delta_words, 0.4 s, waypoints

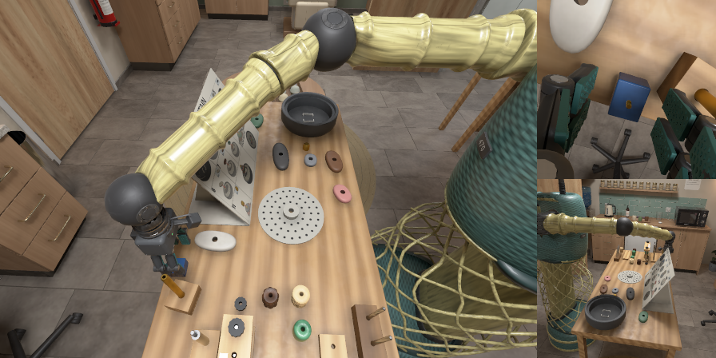R -215 573 233, 1 100 0, 1 0 -100, 62. Base. Camera 1458, 1 78 63, 100 -1 0

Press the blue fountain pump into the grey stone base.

R left 4 down 6 near 2 tipaway 0 close 17 B500500500
